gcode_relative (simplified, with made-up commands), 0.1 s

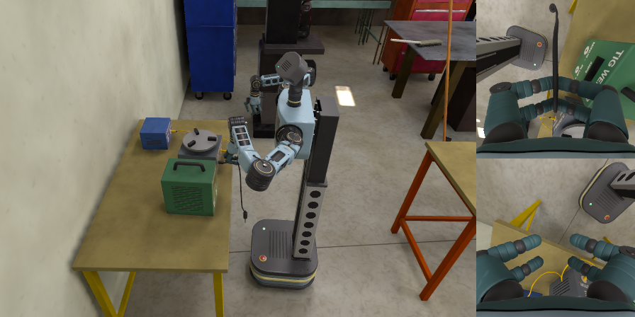R 262 -449 158, 6 4 -100, -55 84 0, 34, tips 19 -25 109, 19 25 110, -19 25 109, -19 -26 110. L 304 198 275, -1 0 -100, 95 32 -1, 0, tips 19 4 108, 19 -5 108, -19 -5 109, -19 5 109. Base. Camera 198 1383 1268, 6 -78 -63, -100 -9 1

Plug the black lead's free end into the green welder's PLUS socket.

T1 G91 G1 X-0.2 Y0.3 Z0.2 A0.0 B0.0 C0.0 S33.8
T2 G91 G1 X5.8 Y19.8 Z-1.3 A-0.1 B-0.2 C-2.9 S0.0
